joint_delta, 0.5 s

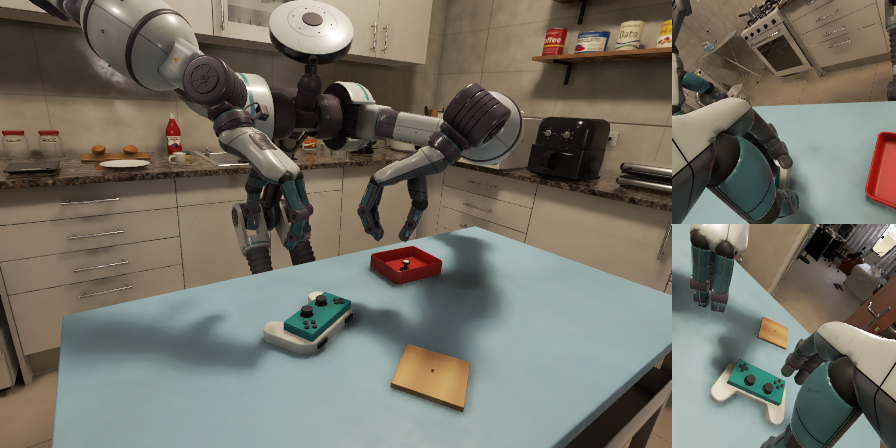R joints 16 124 6 125 91 -29 33, 632 -345 171, 0 0 -100, 95 31 -1, 85, tips 21 5 153, 30 110 154, 5 111 154. L joints 115 19 -77 82 118 -83 -73, 693 -126 151, 6 -9 -99, 70 71 -2, 28, tips 21 -34 153, 30 -82 155, 6 -83 154. Torso joints 388. Camera 1180 -599 383, -78 54 -32, 56 83 5

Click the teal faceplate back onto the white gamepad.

done
